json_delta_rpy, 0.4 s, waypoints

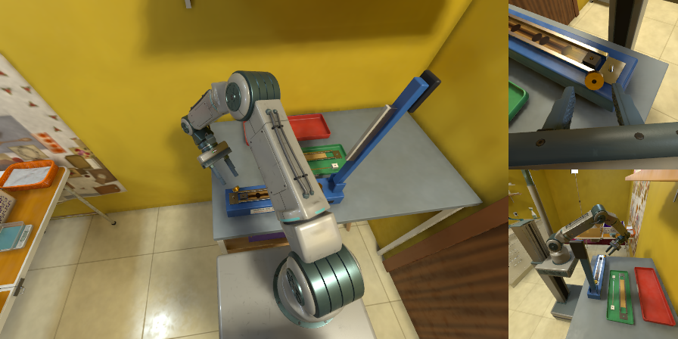R 445 168 105, -66 -43 -62, -55 84 0, 44. Base. Head -8 54. Camera -4 140 761, 58 -8 -81, -14 -99 0

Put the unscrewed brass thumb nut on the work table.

{"arm": {"position": {"x": -24.0, "y": -14.0, "z": -23.4}, "rotation": {"roll": 0.0, "pitch": 0.0, "yaw": 0.1}}}
